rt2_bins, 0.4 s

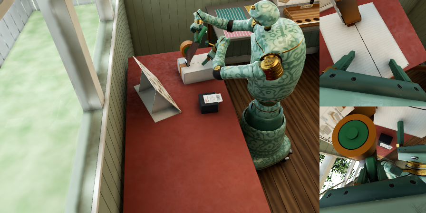R 493 -175 288, 3 90 -44, -78 -26 -56, 22. L 435 -200 120, 56 -20 -81, -34 -94 0, 100. Base. Camera 398 1533 1353, 18 -70 -70, -98 -14 -11

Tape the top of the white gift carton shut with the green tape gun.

0 112 122 128 128 128 128 228 128 128 128 128 128 128 23 128 128 128
